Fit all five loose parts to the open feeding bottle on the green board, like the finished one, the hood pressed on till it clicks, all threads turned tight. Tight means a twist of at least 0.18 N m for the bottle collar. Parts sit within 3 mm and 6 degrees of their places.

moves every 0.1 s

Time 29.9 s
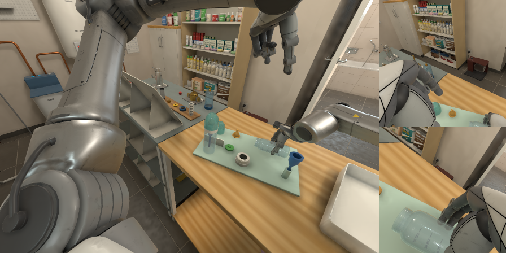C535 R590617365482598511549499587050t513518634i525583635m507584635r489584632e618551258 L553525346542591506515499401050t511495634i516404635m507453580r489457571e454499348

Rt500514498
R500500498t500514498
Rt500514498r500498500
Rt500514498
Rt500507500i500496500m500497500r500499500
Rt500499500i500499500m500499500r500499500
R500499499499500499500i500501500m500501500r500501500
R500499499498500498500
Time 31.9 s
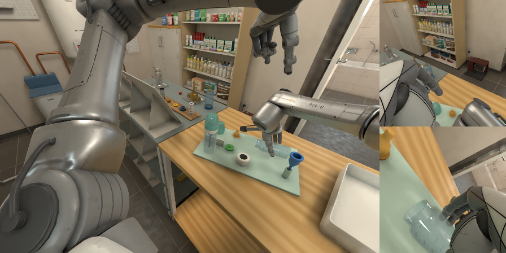C535 R589618366536591479550500587070t512508633i525594635m507594635r489595631e590542278 L553525345542591506515499401050t511495634i516404635m507453580r489457571e455499348

R497501500493500487500
R497500500495500490500
R498500499497500493500
hold
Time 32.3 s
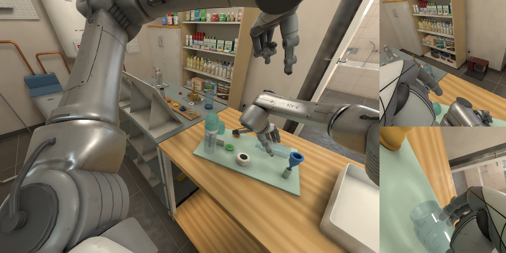C535 R588618367549582472550500587070t512508633i525594635m507594635r489595631e580544282 L553525345542591506515499401050t511495634i516404635m507453580r489457571e455499347

hold
hold
R501499498t501506501i500497500m500496500r500496500
R502499498t501509501i500493500m500493500r500493500
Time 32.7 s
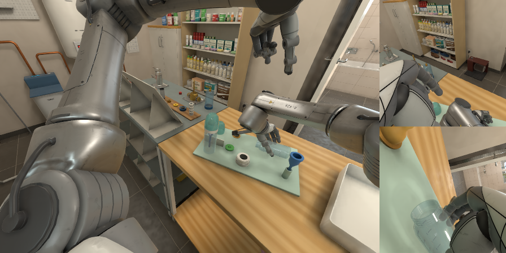C535 R588619367550582472550500587066t512510634i525593635m507592635r489593631e580544283 L553525345542591506515499401050t511495634i516404635m507453580r489457571e455499347

Rt502512501i500490500m500490500r500490500
Rt502511500i500489500m500489500r500489500
Rt502509500i500489500m500489500r500489500
Rt500501499i500499500m500500499r500496500
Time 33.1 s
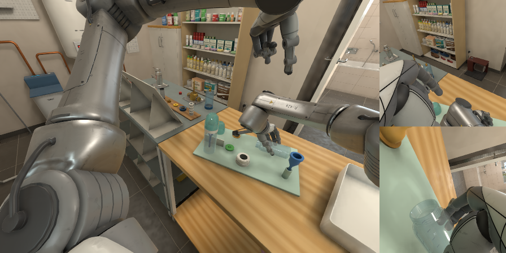C535 R589619367550582472550500587050t513517635i525584636m507584636r489581631e580544282 L553525345542591506515499401050t511495634i516404635m507453580r489457571e455499347

Rt500509498i500498499m500500499
Rt501518497i499496499m500499499r500502500
Rt501517497i499494499m500496499r500499500
Rt501517497i499490499m500492499r500497499
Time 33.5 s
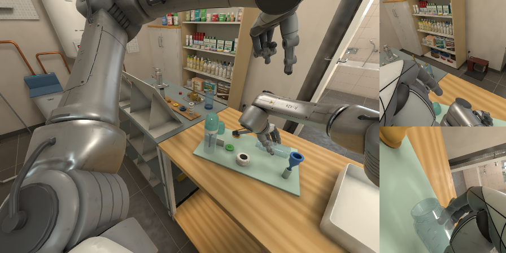C535 R589619367550582472550500587049t513519634i525585635m507585635r489582632e580544282 L553525345542591506515499401050t511495634i516404635m507453580r489457571e455499347

R500498499t501517497i499488498
R500495499t501517497
R500492498t501518497
R501489497502501503500t501519497i499490499r500498500
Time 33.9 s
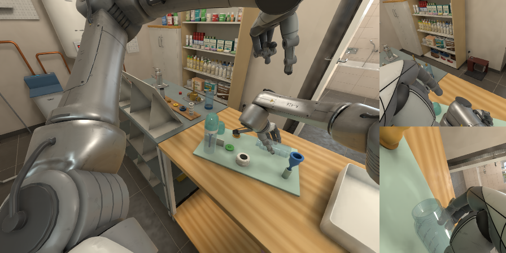C535 R588617366549582472550500587049t513519634i525583635m507584636r489581631e580543282 L553525345542591506515499401050t511495634i516404635m507453580r489457571e455499347

R502486497504501506500t501519497
R504484496506500510500t501519497
R505484495507500514500t501519497
R505485495509500516500t501519496
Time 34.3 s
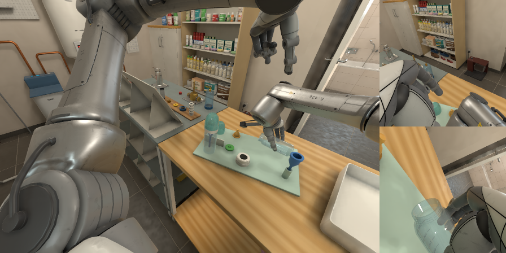C535 R589611366535591480550500586049t513519634i525583635m507584636r489581631e590538278 L553525345542591506515499401050t511495634i516404635m507453580r489457571e455499347

R505486495510500516500t501519496
R505487494510500517500t501519496
R506488494509501517500t501519496
R506490494509501517500t501519496
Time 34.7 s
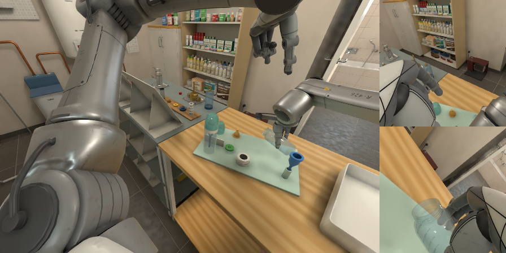C535 R590607365515598491551500586049t513519634i525583635m507584636r489581631e604536268 L553525345542591506515499401050t511495634i516404635m507453580r489457571e454499348

R505491495510500517500t501519496
R506492494510500517500t501519497
R506493494510500517500t501519497
R506494494510500517500t500519497
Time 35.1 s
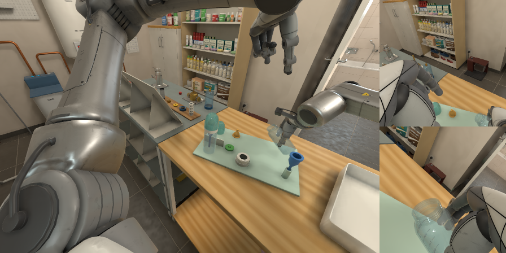C535 R592603364488599508551500586049t513519634i525583635m507584636r489581631e616540258 L553525345542591506515499401050t511495634i516404635m507453580r489457571e454499348

R506496495510500517500t500519496
R506497495510500517500t500519496
R505498494510500517500t500519496
R505500494510500517500t500519497
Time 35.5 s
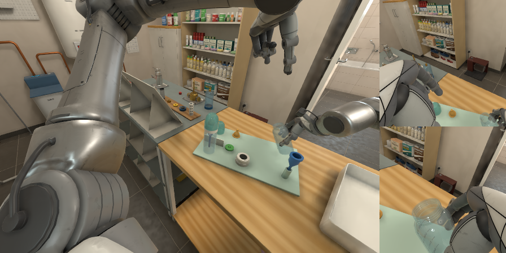C535 R593602363467592520551500586049t513519634i525583635m507584636r489581631e626548248 L553525346542591506515499401050t511495634i516404635m507453580r489457571e454499348

R505501495510501517500t500519497
R505503495510500517500t500519497
R504504495510500516500t500519496
R505505495509500516500t500519496
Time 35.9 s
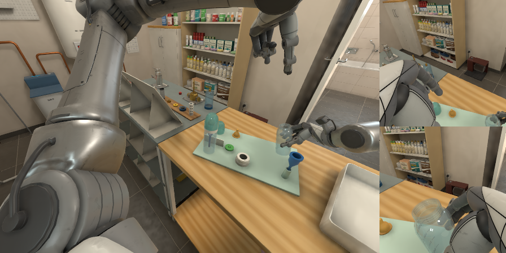C535 R594603362444576534551500586049t513519634i525583635m507584636r489581631e631561239 L553525346542591506515499401050t511495634i516404635m507453580r489457571e454499348

R503506495509500515500t500519496
R503507496508500513500t500519497
R502506497507500511500t500519497m499493498
R501506497505501508500t500519497
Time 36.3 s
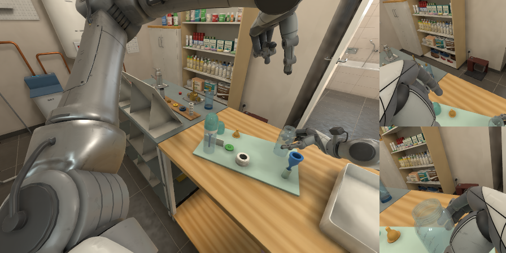C535 R595605361432561541552500586049t513519634i525583635m506584635r489581631e632576233 L553525346542591506515499401050t511495634i516404635m507453580r489457571e454499348

R500505498504501506500t500519496
R499502498t500519496
Rt500519496
Rt500519497
Rt500519497
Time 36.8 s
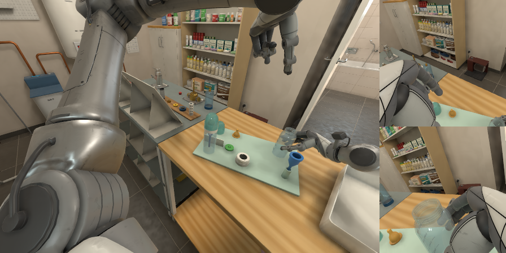C535 R595606360430557543552500585049t513519634i525583635m506584635r489581631e632581232 L553525346542591506515499401050t511495634i516404635m507453580r489457571e454499348

Rt500519497 L500501498
R499501499500500499500t499519496 L505510496
R499503499501500498500t499519496 L511522494
R500504499t499519496 L517534491
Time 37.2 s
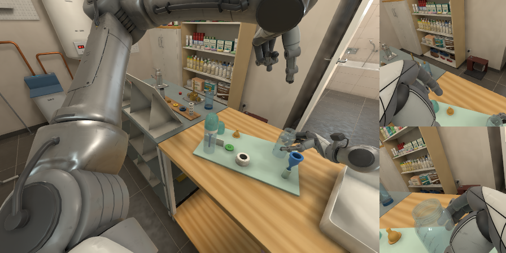C535 R595607361431558543552498585049t513519634i525583635m506584635r489581631e632581232 L556531344542591506515500401050t511495634i516404635m507453580r489457571e457500349

R500504499t499519497 L521542489500501500500
R500503499t499519497 L523546488
R499502499t499519497 L523547488500501500500e531517507
R499501499t499519496 L523547488e532518506
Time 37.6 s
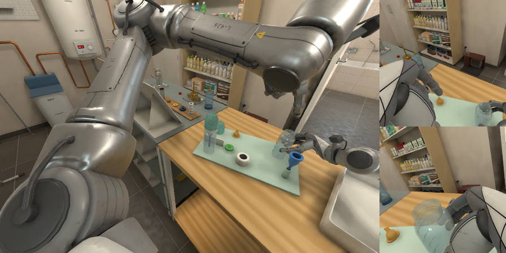C535 R595609361431558543552498585049t513519634i525583635m506584635r489581631e631582231 L566551339541591505514500401050t511495634i516404635m507453580r489457571e469506352

Rt499519496m501493498 L522546488e533521506
R499500499t499519496 L522546488500501500500e534524506
Rt499519497 L523547488e534526505
Rt499519497 L523546490500501499500e533528503
